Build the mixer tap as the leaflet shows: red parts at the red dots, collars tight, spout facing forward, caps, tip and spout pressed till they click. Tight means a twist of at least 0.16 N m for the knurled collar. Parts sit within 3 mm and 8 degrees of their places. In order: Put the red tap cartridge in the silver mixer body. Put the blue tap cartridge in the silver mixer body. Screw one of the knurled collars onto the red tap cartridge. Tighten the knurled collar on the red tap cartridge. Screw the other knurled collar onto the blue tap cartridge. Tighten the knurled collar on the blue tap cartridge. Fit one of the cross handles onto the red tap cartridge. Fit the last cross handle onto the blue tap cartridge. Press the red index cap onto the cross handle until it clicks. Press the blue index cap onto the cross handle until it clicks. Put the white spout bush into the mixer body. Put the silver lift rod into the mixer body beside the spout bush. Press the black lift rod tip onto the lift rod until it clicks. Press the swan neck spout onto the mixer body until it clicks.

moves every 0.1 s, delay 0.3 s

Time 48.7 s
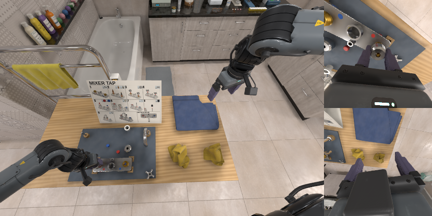C561 R564611328500600500594500535094e615519278 L412682264500600500407500463041e373580212

L500505500
L500505500
L500505500
L500505500
hold
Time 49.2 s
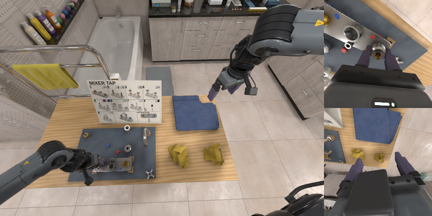C561 R563611329500600500593500537094e616519280 L413686263500600500408500461041e375582210

hold
L501502500500523500500e500495503
L501502500500547500500
L501503500500554500500
L501503500500554500500e502493507
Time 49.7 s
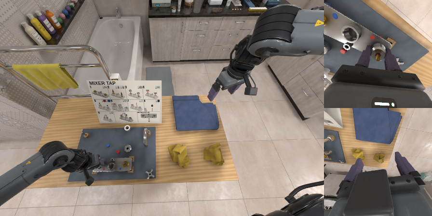C561 R564611328500600500594500535094e615519278 L412686264500600500403500476041e374581213

L501503500500555500500
L501503500500555500500
L501503500500555500500
L501503500500555500500e502492507
L501503500500555500500
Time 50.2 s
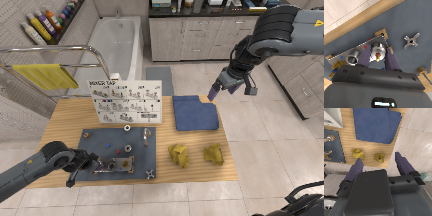C561 R563612329500600500593500537094e616519280 L413687263500600500429500570041e376578213

L501502500500555500500
L501502500500555500500
L501502500500556500500e501500502
L501502500500555500500
L501502500500555500500e500504499
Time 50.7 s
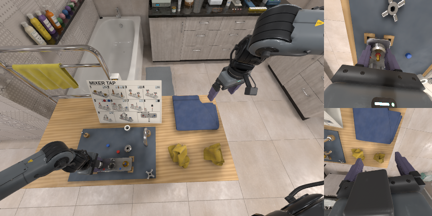C561 R563611329500600500593500537094e616519280 L413686262500600500524500597041e376574216

L501502501500555500500
L501502501500555500500
L501502500500555500500e500501500
L501502500500555500500
L501502501500555500500
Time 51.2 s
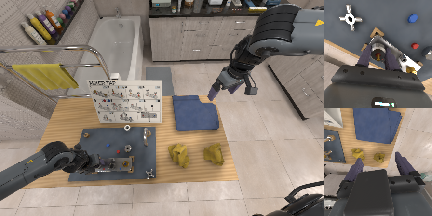C561 R563611329500600500593500537094e616519280 L413687262500600500596500527041e376573215

L501502501500555500500e500502500
L501502501500555500500
L501502501500555500500e500502500
L501502501500555500500
L501502501500555500500
